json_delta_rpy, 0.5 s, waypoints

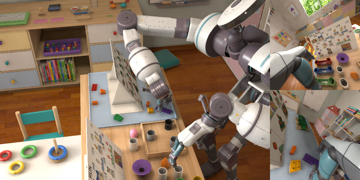R 419 -184 36, 1 -1 -100, -88 -48 0, 26, tips 24 26 133, 25 90 135, 8 54 93. L 661 299 273, 0 0 -100, -100 0 0, 119, tips 22 14 152, 30 -130 154, 6 -130 154. Camera 1243 889 1255, -39 -67 -63, -85 52 -2

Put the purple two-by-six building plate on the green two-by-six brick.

{"right": {"position": {"x": -5.4, "y": -2.6, "z": -29.1}, "rotation": {"roll": 0.3, "pitch": -0.3, "yaw": 0.5}, "thumb": {"thumb_x": 0.0, "thumb_y": 0.0, "thumb_z": 0.1}, "index": {"index_x": -0.1, "index_y": 0.2, "index_z": 0.1}, "middle": {"middle_x": 0.0, "middle_y": -0.3, "middle_z": 0.4}}, "left": {"position": {"x": 0.0, "y": 0.2, "z": -0.1}}}
